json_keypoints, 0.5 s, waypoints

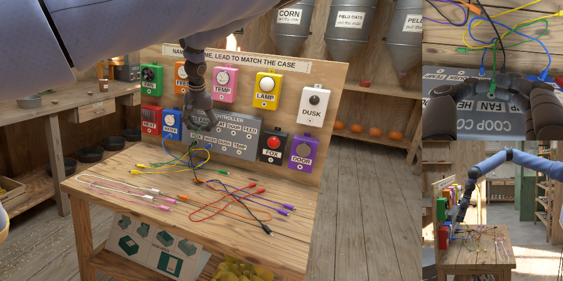R 877 -101 166, 30 6 -95, -18 98 1, 4, tips 0 -14 160, 15 11 159, -15 13 162. Base. Camera -7 -684 542, 80 48 -37, 54 -84 8
{"arm": {"points": [840.9, -109.1, 279.8, 879.6, -113.3, 165.7, 875.3, -89.5, 165.9], "thumb": [0.0, -14.3, 159.6], "index": [15.2, 11.3, 159.4], "middle": [-15.2, 13.4, 161.6]}, "base": [0.0, 0.0, 0.000]}

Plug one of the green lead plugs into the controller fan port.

{"arm": {"points": [849.4, -108.0, 280.0, 887.8, -110.3, 165.9, 884.3, -90.6, 166.0], "thumb": [0.0, 2.8, 148.7], "index": [15.2, 0.4, 153.4], "middle": [-15.2, -3.4, 152.6]}, "base": [0.2, 0.0, 0.000]}
